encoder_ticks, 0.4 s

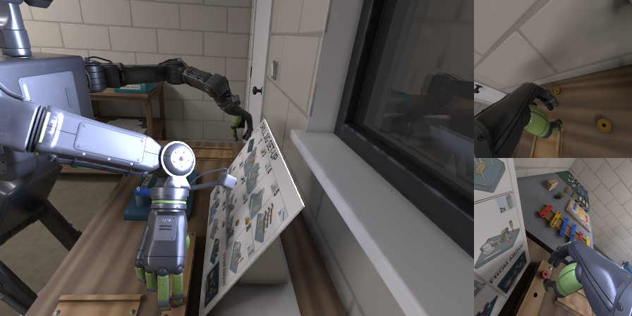R joints 105 29 -126 79 -103 85 -56, 578 -294 71, -1 0 -100, 27 -96 0, 32, tips 15 24 124, 24 70 125, 7 70 125, -10 40 66, -21 39 59. L joints 91 53 -92 96 53 -88 89, 564 338 124, 0 0 -100, -71 -71 0, 26, tips 15 -26 124, 24 -68 126, 7 -68 126, -10 -40 66, -21 -39 59. Torso joints 422. Base. Camera 730 -585 478, -17 89 -43, 98 21 6
3241,2381,616,2944,875,3015,1413,32,15,24,124,24,70,125,7,70,125,-10,40,66,-21,39,59,3089,2647,1000,3139,2655,1046,3065,26,15,-26,124,24,-68,126,7,-68,126,-10,-40,66,-21,-39,59,422,0,0,2048

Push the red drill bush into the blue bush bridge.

3239,2380,616,2945,874,3015,1417,32,15,24,124,24,70,125,7,70,125,-10,40,66,-21,39,59,3089,2647,1000,3139,2655,1046,3065,27,15,-26,124,24,-68,126,7,-68,126,-10,-40,66,-22,-39,59,422,0,0,2048
